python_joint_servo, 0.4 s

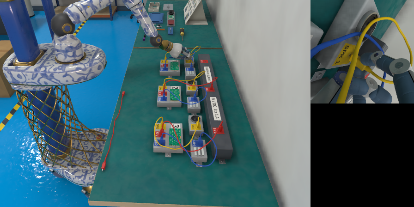R joints -40 65 -23 95 0 -32 30, 704 239 60, 81 22 -54, 54 5 84, 18, tips 0 28 102, 13 -2 144, -10 -1 143. Torso joints 587. Base. Camera 570 -1177 780, -5 79 -61, 100 5 -2
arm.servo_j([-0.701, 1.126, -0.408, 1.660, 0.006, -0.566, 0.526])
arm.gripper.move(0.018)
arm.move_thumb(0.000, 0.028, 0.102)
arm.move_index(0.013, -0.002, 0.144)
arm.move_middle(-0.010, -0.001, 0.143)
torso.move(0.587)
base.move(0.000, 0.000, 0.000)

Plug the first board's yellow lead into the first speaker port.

arm.servo_j([-0.700, 1.085, -0.408, 1.678, -0.008, -0.550, 0.524])
arm.gripper.move(0.003)
arm.move_thumb(0.000, 0.029, 0.102)
arm.move_index(-0.004, -0.003, 0.136)
arm.move_middle(0.006, -0.002, 0.135)
